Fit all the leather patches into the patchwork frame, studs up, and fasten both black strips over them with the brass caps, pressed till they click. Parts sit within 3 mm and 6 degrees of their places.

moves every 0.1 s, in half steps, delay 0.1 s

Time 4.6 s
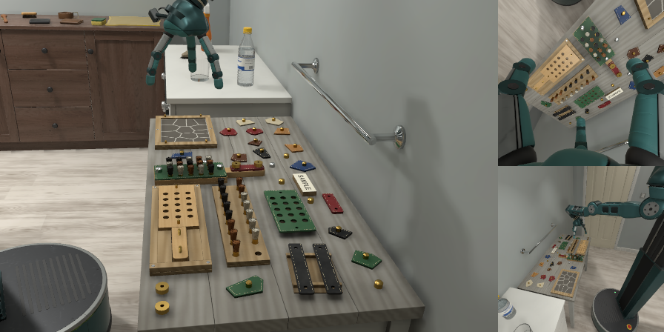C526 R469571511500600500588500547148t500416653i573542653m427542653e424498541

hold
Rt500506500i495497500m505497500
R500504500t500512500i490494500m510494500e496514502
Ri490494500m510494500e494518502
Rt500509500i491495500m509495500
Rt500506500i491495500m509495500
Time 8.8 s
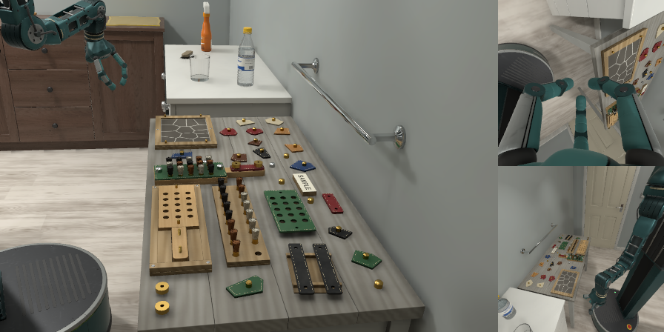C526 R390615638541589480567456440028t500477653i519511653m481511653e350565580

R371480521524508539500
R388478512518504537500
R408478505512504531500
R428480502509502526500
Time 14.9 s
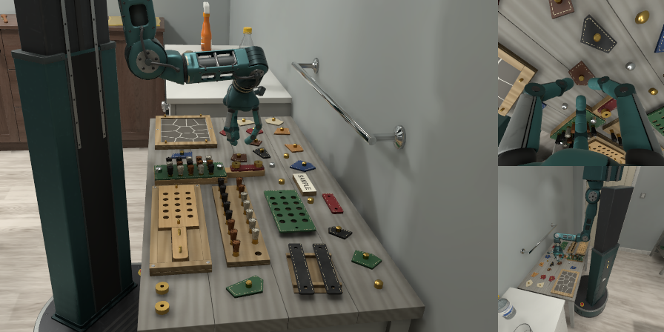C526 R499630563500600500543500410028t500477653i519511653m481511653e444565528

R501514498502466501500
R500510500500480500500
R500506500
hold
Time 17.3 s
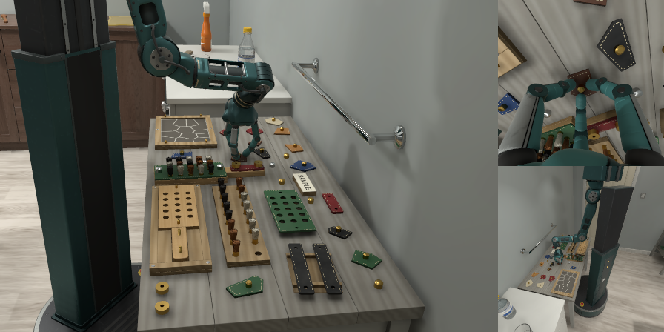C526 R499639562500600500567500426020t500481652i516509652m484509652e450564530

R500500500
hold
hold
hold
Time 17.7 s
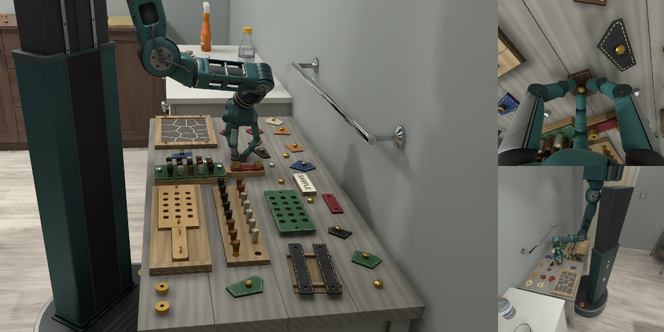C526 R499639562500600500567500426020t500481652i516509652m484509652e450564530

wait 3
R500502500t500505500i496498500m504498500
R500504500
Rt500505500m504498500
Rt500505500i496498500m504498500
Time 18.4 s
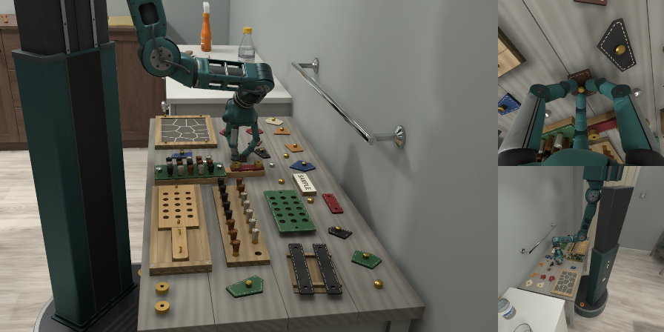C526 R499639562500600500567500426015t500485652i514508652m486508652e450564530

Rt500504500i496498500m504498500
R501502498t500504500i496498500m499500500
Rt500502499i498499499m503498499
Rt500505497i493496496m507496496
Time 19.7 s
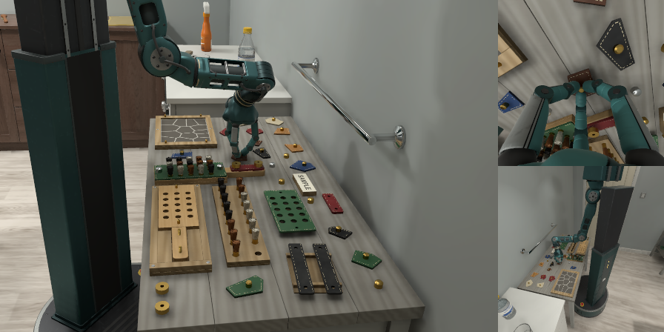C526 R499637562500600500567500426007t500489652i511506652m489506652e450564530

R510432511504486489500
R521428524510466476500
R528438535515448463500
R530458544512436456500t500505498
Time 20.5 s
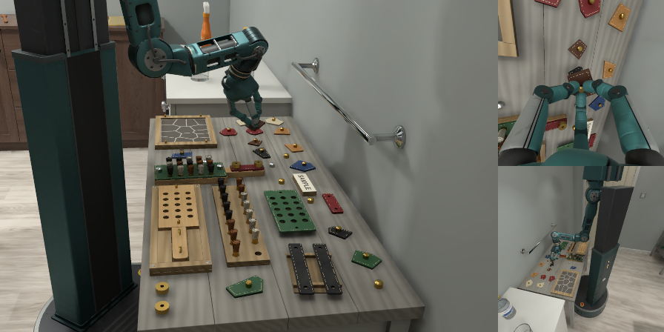C526 R509619577538589527593463491008t500489652i511506652m489506652e445565530

R499496537483424459500
R491496534476424462500
R486498531471424466500
R480500525466424470500
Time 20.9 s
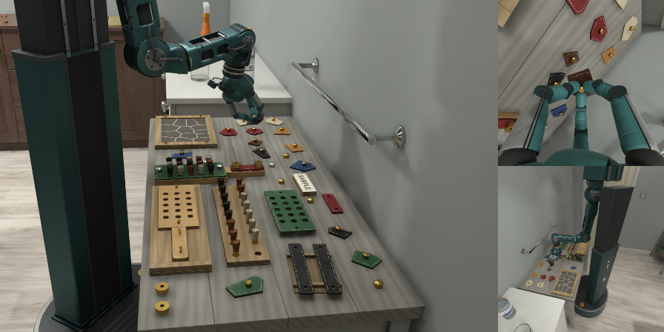C526 R508618584544583535573444540008t500489652i511506652m489506652e443565531

R476500521464424474500
R471500517461424479500
R468502514460424481500
R468504511461424483500
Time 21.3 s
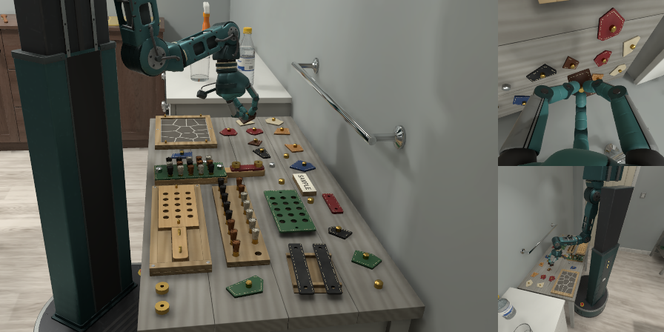C526 R502618588538585536527452583008t500489652i511506652m489506652e442565532

R463504508462424486500
R462504505462422489500
R461504502463420492500
R461506500464420494500
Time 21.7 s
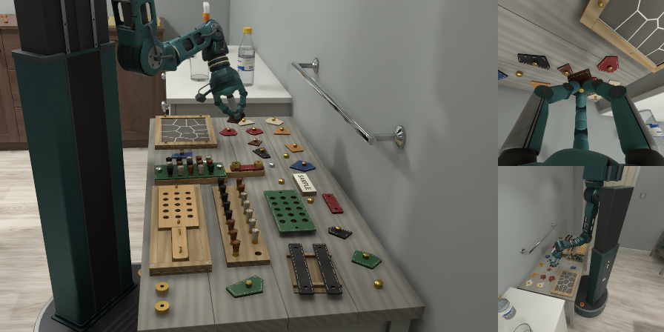C526 R493619590526592529464481591008t500489652i511506652m489506652e439566532

R460506497465420495500
R461506495467418497500
R461506495471418499500
R461506495474416501500
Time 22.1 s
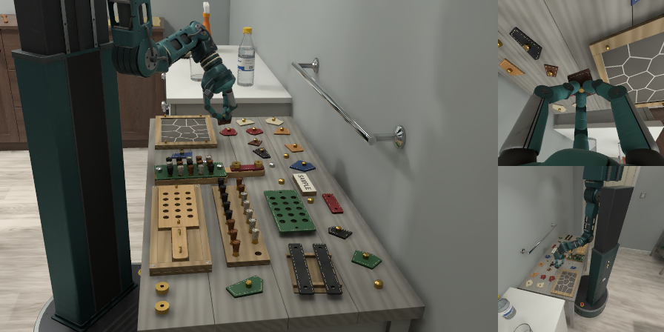C526 R486621589515597519422500563008t500489652i511506652m489506652e437566529

R464504494476416502500
R465504495477416503500
R467506497479414504500
R469504500484412504500
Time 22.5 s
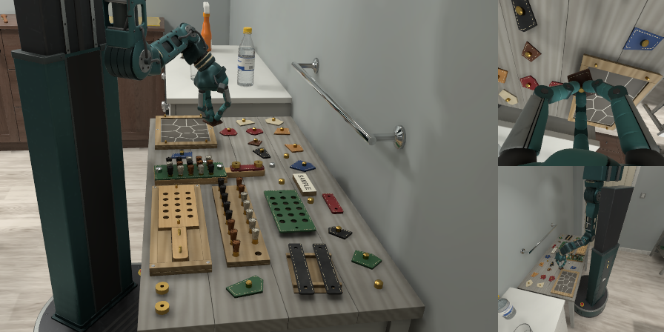C526 R478622588505600508400505506008t500489652i511506652m489506652e434566523

R471504501488412504500
R475508503492414502500
R478516505495418501500
R484536507497436501500
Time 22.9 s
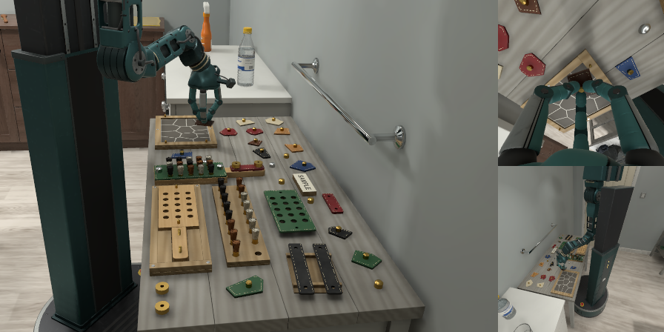C526 R472623588501600501417501445008t500489652i511506652m489506652e432566518

R490552505500456500500
R495548501502476501500i494496497m506495497
R498532499
R500516500500498500500
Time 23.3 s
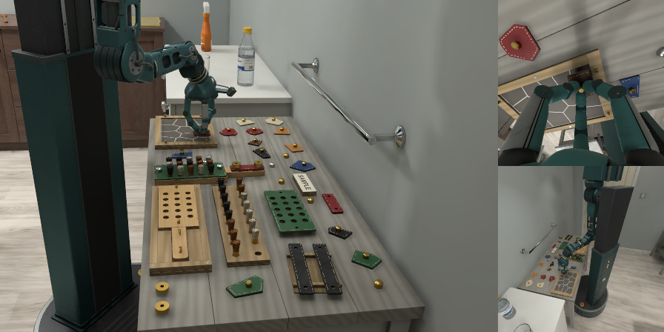C526 R470633589500600500436500423008t500489652i511506652m489506652e431566516

R500506500
hold
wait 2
Rm506495496
hold
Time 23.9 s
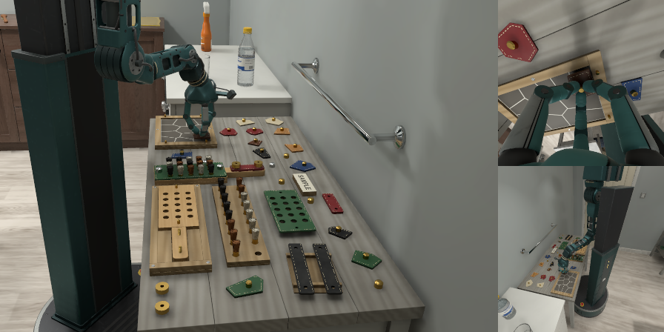C526 R470634589500600500436500423008t500489652i511506652m489506652e431566516

hold
R499502502500502500500
R498506503500504500500
R499508502m506495496
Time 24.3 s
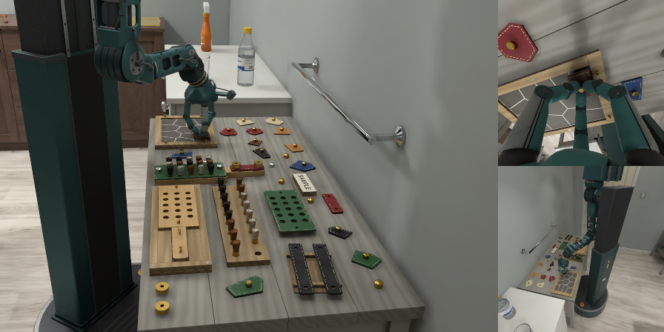C526 R470634589500600500435500424008t500489652i511506652m489506652e431566517

R500508500m506495496
R500508500m506495496
R500508500m506495497
R501506498i493496496m506495497
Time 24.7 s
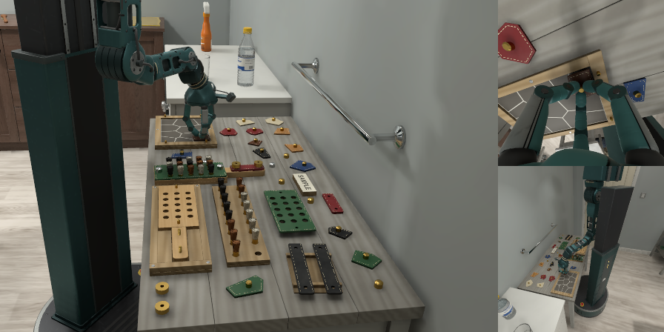C526 R469636589500600500434500425008t500489652i511506652m489506652e431566517

R504504498m506495497
R505502496m506495496
R505502496m506495496
Rm506495496
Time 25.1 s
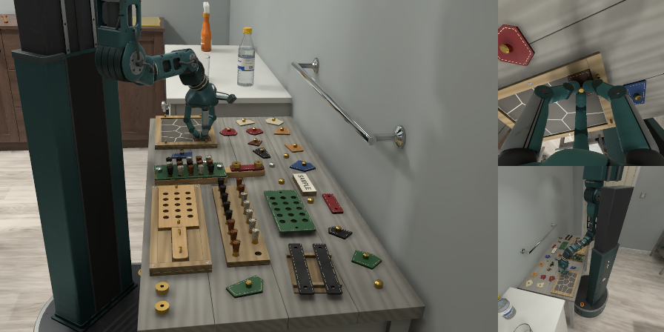C526 R470637589500600500434500424008t500489652i511506652m489506652e431566517

Rm506495497
Rm506495497
Rm506495497
Rm506495497
Rm506495497
Rt500504498i495497497m505496497
Rt500501499i498499499m502499499
R500498500t500499500i501500500m499500500
Rt500499500i501501500m499501500
R502496501t500498500i502501500m498501500
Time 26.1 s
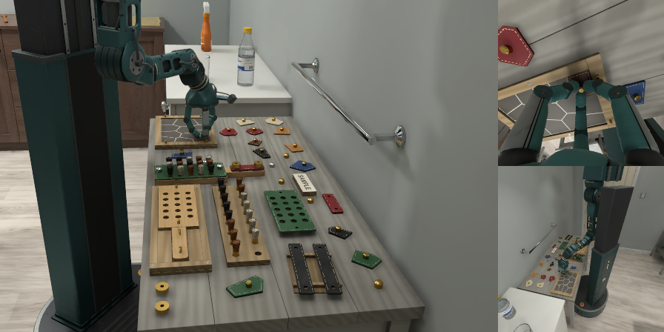C526 R470637589500600500434500425010t500487652i512507652m488507652e431566517

R502494501t500498500i502501500m498501500
R500490500t500494500i505503500m495503500
R500484500t500490500i508505500m492505500
R501476498t500491500
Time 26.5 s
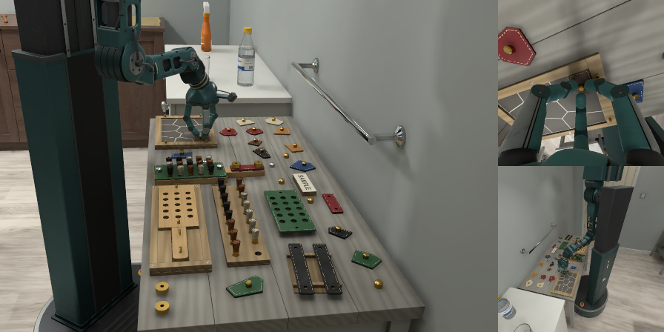C526 R470635589500600500434500425017t500484652i515508652m485509652e431566517

R513458498500506500500t500494500
R527444498500514500500
R559452496501532498500
R586470489501550494500t500499500
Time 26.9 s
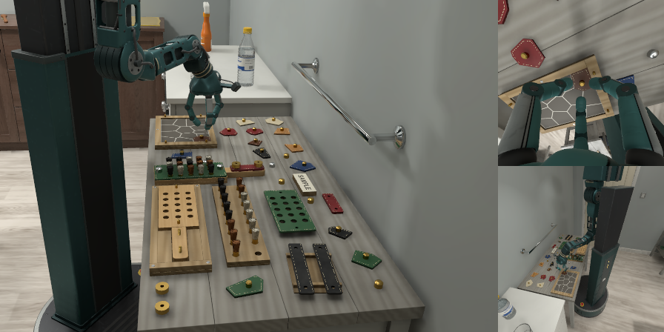C526 R475626588500600500429501430032t500476652i521512652m479512652e431566517

R587494480506564487500
R573512476510572480500i501500500
R558520474515570474500
R556518477519562469500
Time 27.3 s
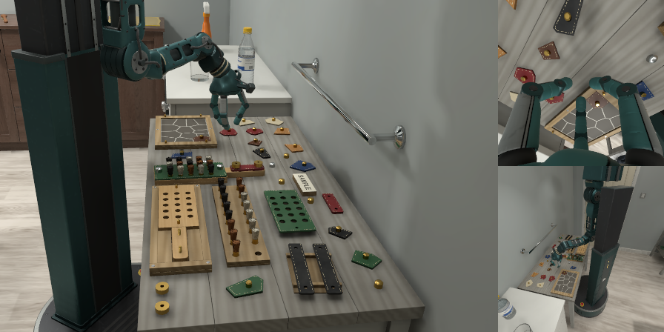C526 R493626584514599504404514476033t500475652i521512652m479512652e432566521

R577512485517552475500
R607506497516542484500
R627504506512530496500
R629504510507522504500
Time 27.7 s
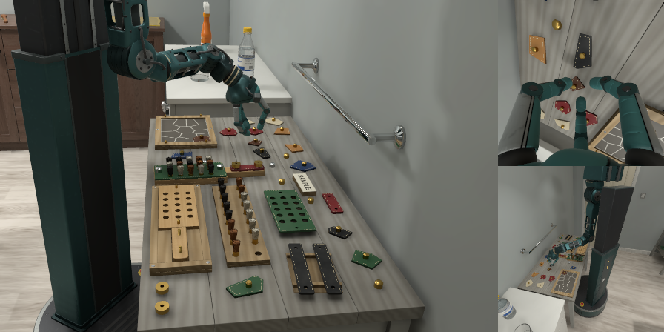C526 R511627582527596509404527507033t500475652i521512652m479512652e436566526

R626506513504516509500
R616512514501512510500
R588518509499508509500
R557520506500506507500
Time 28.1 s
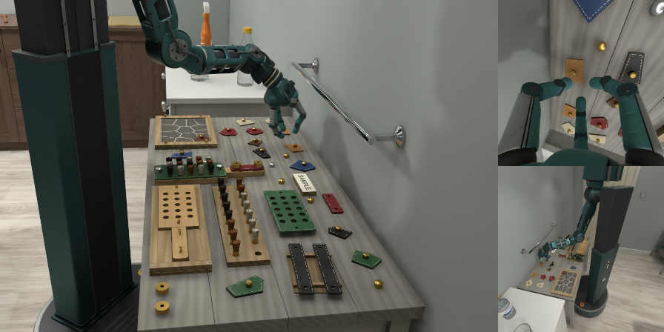C526 R536630585522597508404520519033t500475652i521512652m479512652e454562541

R528520503
R512514503
R502508501
hold
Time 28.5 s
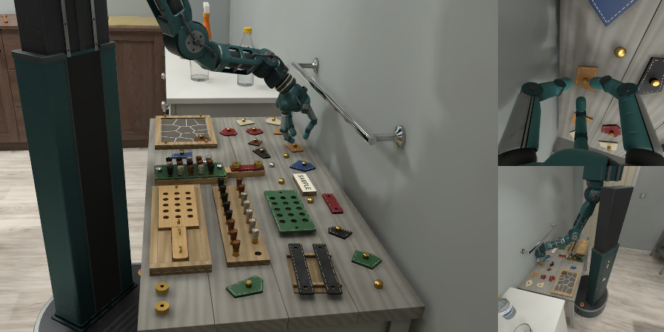C526 R542633585520598508404518521033t500475652i521512652m479512652e464558547

hold
hold
hold
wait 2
R499510497495500509500t500504500i496498500m504498500
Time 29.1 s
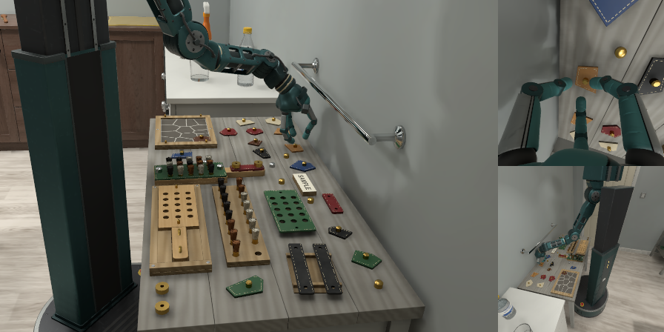C526 R542633585520598508404518521033t500475652i521512652m479512652e464558547

R501520498491500515500
R503524499490500517500t500504500m504498500
R502524501492500514500t500504500i496498500m504498500
R500516500495502509500t500504500i496498500m504498500
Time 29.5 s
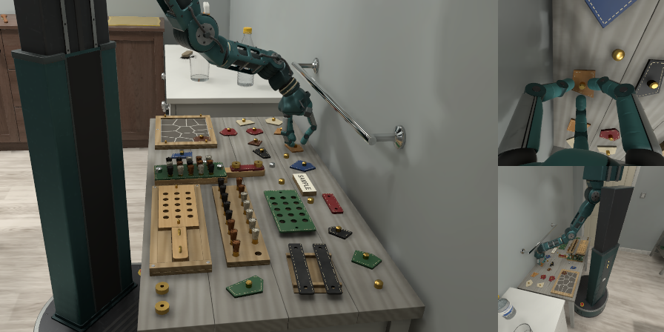C526 R542638585510599502402510520025t500479652i518510652m482510652e470554551

R500508500t500504500i496498500m504498500
R500504500t500504500i496498500m504498500
Rt500504500i497498500m504498500
Rt500504500i497498500m504498500
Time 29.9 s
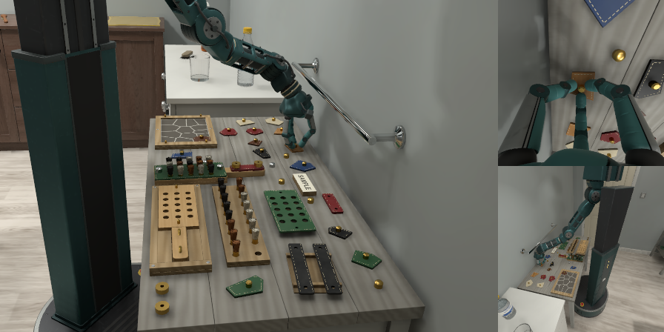C526 R542639585508600501402508521015t500484652i514508652m486508652e474551554

R498502499t500504500i497498500m504498500
R495502497501498503500t500504500i497498500m504498500
R490504497500498504500t500504500i501501500m499500500
R483504494498500508500t500502499i497498499m504498498
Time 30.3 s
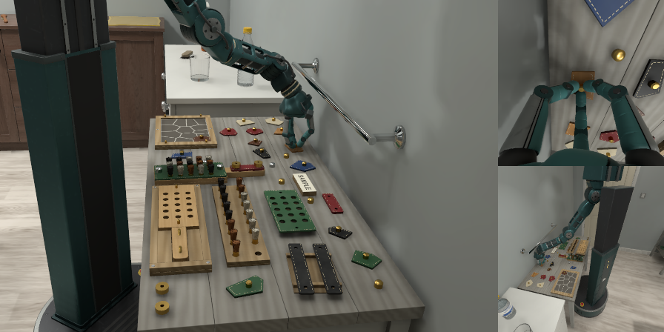C526 R541639585506600501402506520009t500488653i512507653m489506653e473551553

R477504496498500511500t500505497i492495496m508495495
R479504497499500509500t500508495i487493493m513492492
R486504496499500506500t500509495
R490502497m512493493
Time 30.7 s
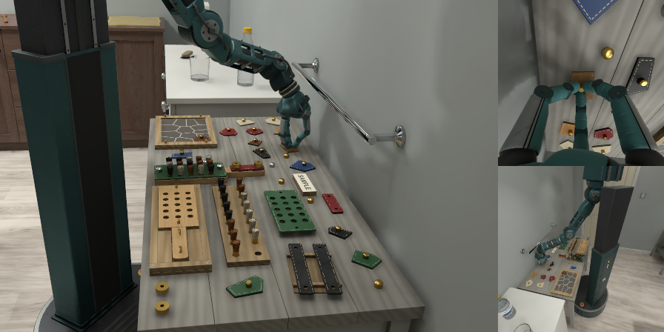C526 R538639584501600500402501520007t500489652i511506652m490506652e472552553

Rt500508496
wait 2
Rt500504498i494497497m506497497
R500500500t500501500i499500500m501500500
R500498500t500499500i501500500m499500500
Rt500498500i501501500m499501500
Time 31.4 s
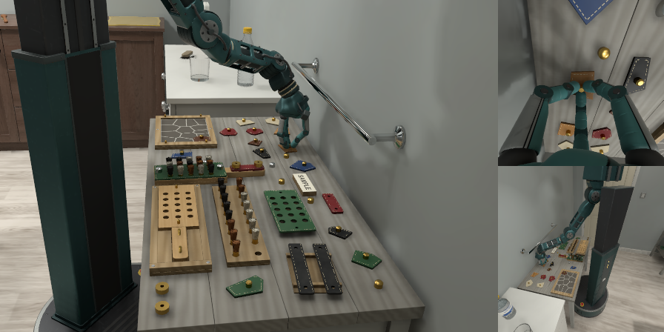C526 R537639584500600500402500520008t500488652i511506652m490506652e472552552

Rt500498499i502501499m498501499
Rt500497500i502501500m498501500
R500498500t500495500i504502500m496503500
hold
hold
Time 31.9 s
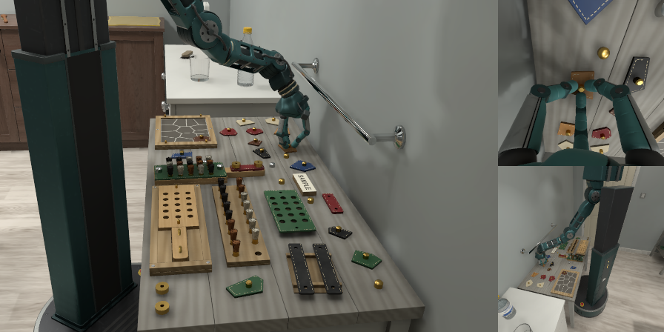C526 R537639584500600500402500520015t500484652i514508652m487508652e472552552

Rt500498500m498501500
Rt500502500i498499500m502499500
R500504500t500504500i496498500m504498500
R500506500
R500506500t500504500i496498500m504498500
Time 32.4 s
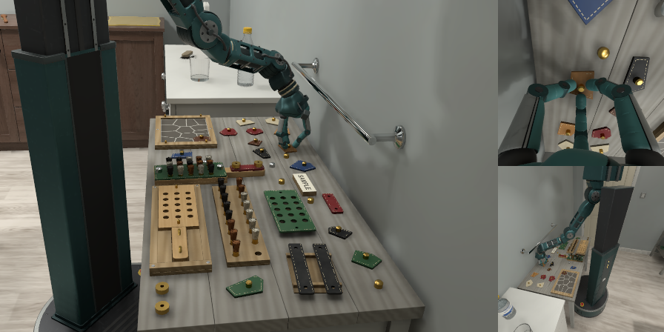C526 R537639584500600500402500520017t500483652i515509652m485508652e472552552

Rt500504500i496498500m504498500
R500504500t500504501i501500501
R500502500t500504500i501501500m499500500
Rt500501499i496498498m503498498
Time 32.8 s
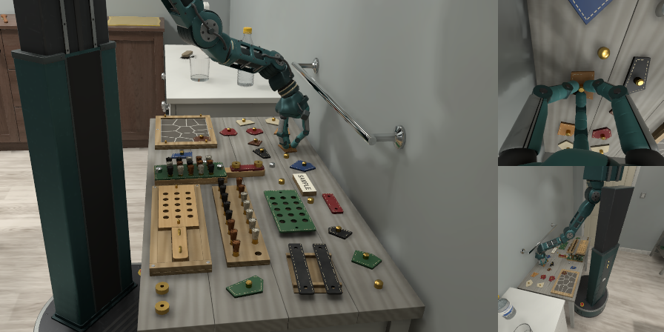C526 R537639584500600500402500520009t500488653i512507653m489506653e472552552

Rt500504497i490494495m508496495
Rt500507495i486492492m513493493
Ri487493493
Ri489494494m511494494
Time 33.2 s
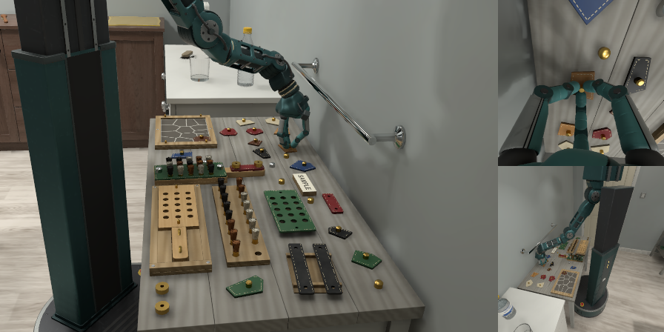C526 R537639584500600500402500520007t500489652i511506652m490506651e472552552

R500500500t500505497i490495495m509495495
R500496500t500505498i491495496m508496496
R500492500t500504498i492496496m508496496
R500490500501500498500m507496496
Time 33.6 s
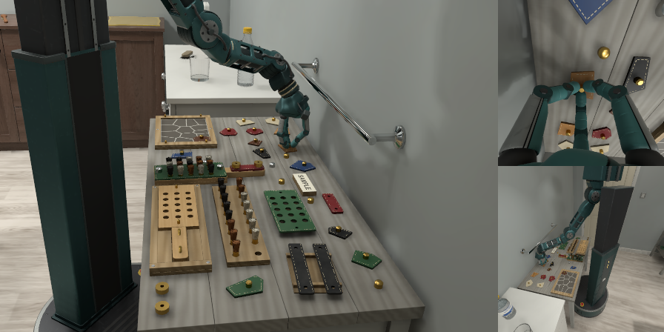C526 R537639584500600500402500520007t500489651i511506652m490506652e472552552

R498484499504500493500i492496496m507497496
R497478498508500486500t500504498i492496496
R492470498515500474500i492496496
R485462498522502464500
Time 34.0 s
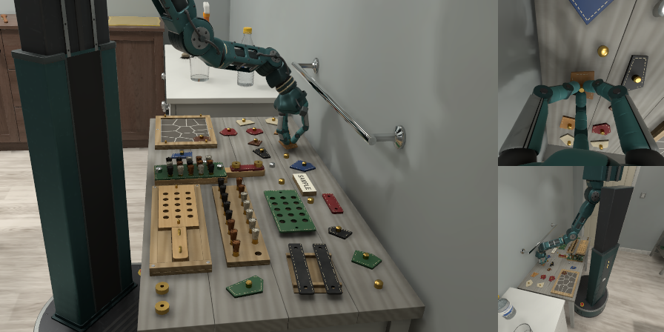C526 R537635584507600504402506520008t500489651i511506652m490506651e467556549

R464450497525502462500i492496496m507497497
R440442499524502468500i492496496m507497497
R408454501518504483500i492496496m507497497
R387474502511506497500t500503499i492496496m507497497
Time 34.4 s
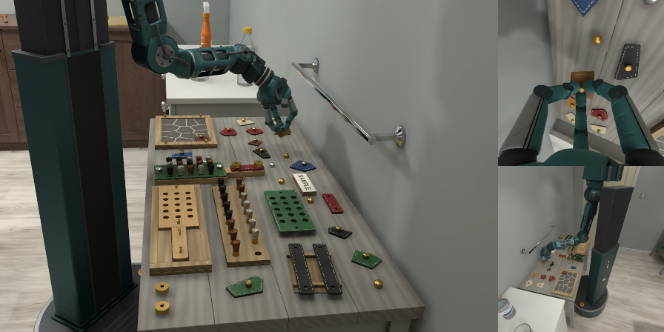C526 R528624584531593520407526524008t500489651i511506652m490506652e447564535

R377492503510506506500
R374500504507504511500
R374502504502504515500
R373500505498504522500
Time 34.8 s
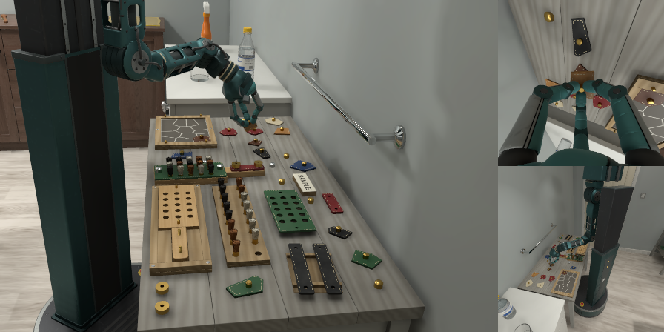C526 R499622585527593524407520530008t500488652i511506652m490506652e432566520

R373500505493506526500
R373502505488506528500
R373502505483506527500t500504498i492496496m507497496
R375502506480506525500i492496496m507497496
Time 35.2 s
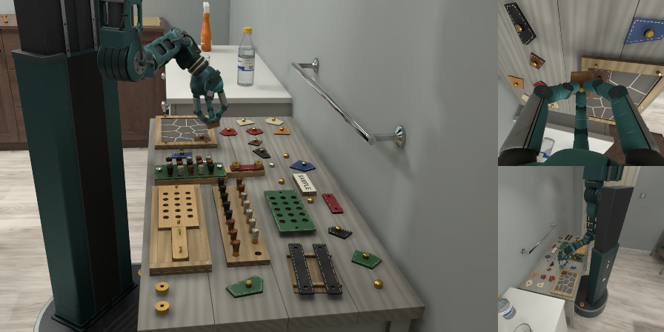C526 R475622585513597518406507533008t500488652i511506652m490506652e432566517

R378510506479506520500i492496496m507497496
R385522505479506515500i492496496m507498497
R414540504484504511500i492496496m507498497
R444550504489502507500i492496496m507498497
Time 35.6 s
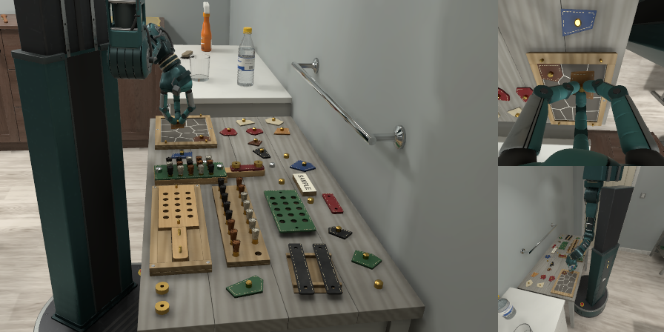C526 R450625586502600504407501536008t500488652i511506652m490506652e434566523

R473546502492502505500i492496496m507498497
R490532501i492496496m507498497
Ri492496496m507498497
R500504500i492497496m507498497
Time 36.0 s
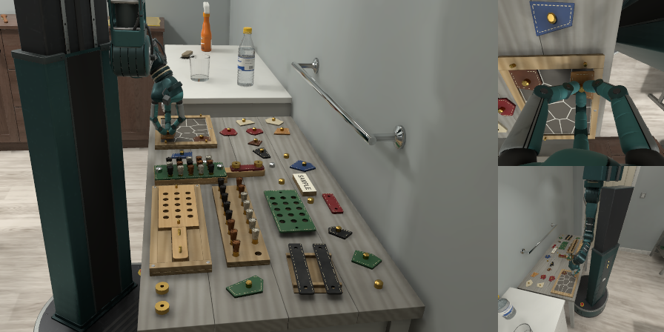C526 R445634586500600499407500537008t500488652i511506652m490506652e434566528

Ri492497496m507498496
Ri492497496m507498496
Ri492497496m507498497
Ri492497496m507498497
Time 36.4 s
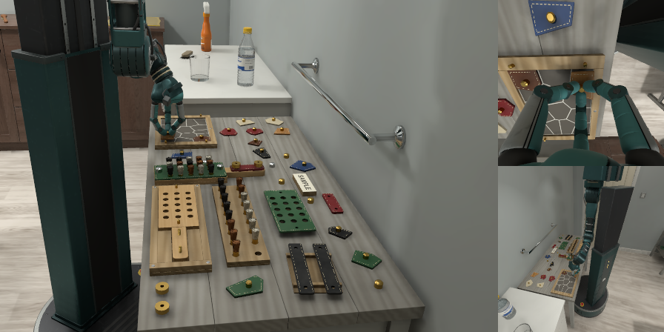C526 R445634586500600500407500537008t500488652i511506652m490506651e434566528

Ri492497496m507498497
Ri492497496m507498497
Ri492497496m507498497
Ri492497496m507498497
Ri492497496m507498497
R502502501i492497496m507498497
R503502502500502500500i492497496m507498497
R503504502t500503498i492497496m507498497
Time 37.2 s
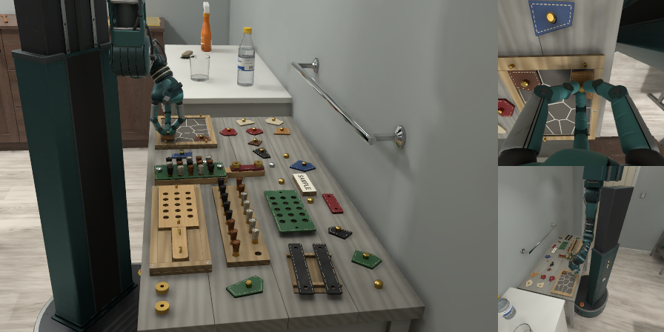C526 R445634586500600499407500537008t500488652i511506652m490506652e434566528

R501504503500502500500i492497496m507498497
R501506503i492497496m507498497
R502508501i492497496m507498497
R500510500i492497496m507498497
